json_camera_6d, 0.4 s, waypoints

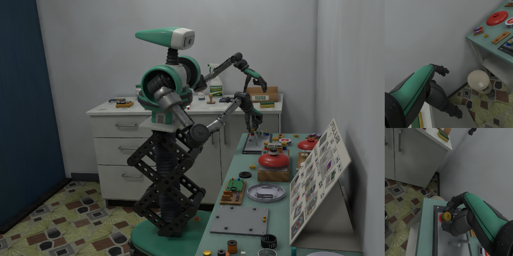R 316 5 2090, 7 96 28, 65 -26 72, 29, tips 15 25 124, 24 69 125, 7 70 126, -10 40 66, -22 39 59. L 369 -222 2336, 7 96 28, -94 -3 33, 96, tips 15 13 123, 24 -106 124, 6 -106 125, -9 -40 66, -22 -39 59. Base. Camera 648, -7 -96 -28
{"right": {"position": [0.316, 0.005, 2.090], "rotation": [-0.758, -0.132, 0.639, 0.649, -0.257, 0.717], "gripper": 0.029, "thumb": [0.015, 0.025, 0.124], "index": [0.024, 0.069, 0.125], "middle": [0.007, 0.070, 0.126], "ring": [-0.010, 0.040, 0.066], "little": [-0.022, 0.039, 0.059]}, "left": {"position": [0.369, -0.222, 2.336], "rotation": [-0.323, 0.285, -0.902, -0.944, -0.026, 0.330], "gripper": 0.096, "thumb": [0.015, 0.013, 0.123], "index": [0.024, -0.106, 0.124], "middle": [0.006, -0.106, 0.125], "ring": [-0.009, -0.040, 0.066], "little": [-0.022, -0.039, 0.059]}, "base": [0.000, 0.000, 0.000]}

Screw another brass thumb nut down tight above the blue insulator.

{"right": {"position": [0.307, -0.034, 2.057], "rotation": [-0.724, -0.143, 0.675, 0.686, -0.251, 0.683], "gripper": 0.030, "thumb": [0.014, 0.024, 0.125], "index": [0.024, 0.068, 0.125], "middle": [0.007, 0.070, 0.125], "ring": [-0.010, 0.040, 0.066], "little": [-0.021, 0.039, 0.059]}, "left": {"position": [0.395, -0.192, 2.289], "rotation": [-0.340, 0.284, -0.897, -0.938, -0.031, 0.346], "gripper": 0.070, "thumb": [0.015, -0.006, 0.124], "index": [0.024, -0.089, 0.125], "middle": [0.006, -0.091, 0.125], "ring": [-0.010, -0.040, 0.066], "little": [-0.021, -0.039, 0.059]}, "base": [0.000, 0.000, 0.000]}
